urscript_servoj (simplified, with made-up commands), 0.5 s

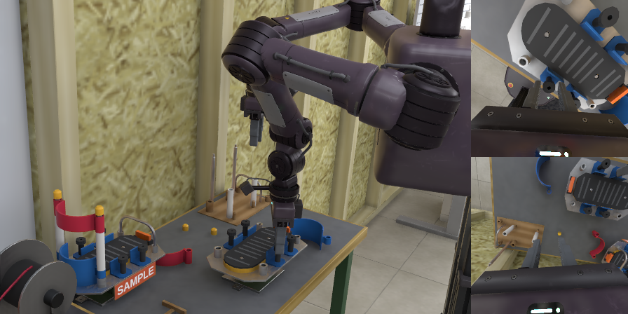R joints 119 56 -122 108 -77 13 140, 467 -270 279, 0 0 -100, 0 100 0, 31. L joints 103 -9 -130 104 -47 3 -144, 335 -35 108, 0 0 -100, 28 -96 0, 31. Torso joints 779. Base. Camera 114 1161 760, 26 -90 -34, -96 -29 5
right: servoj([2.0775, 0.9720, -2.1304, 1.8932, -1.3439, 0.2188, 2.4395])
right: rq_move(182)
left: servoj([1.7995, -0.1651, -2.2756, 1.8080, -0.8122, 0.0571, -2.5144])
left: rq_move(184)
set_torso([0.779])
set_base([0.000, 0.000, 0.0000])

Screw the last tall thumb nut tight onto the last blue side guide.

right: servoj([2.0778, 0.9726, -2.1304, 1.8941, -1.3442, 0.2187, 2.4396])
left: servoj([1.6245, -0.0394, -2.1120, 1.7786, -1.0341, -0.0597, -1.4858])
set_base([0.000, 0.000, -0.0001])
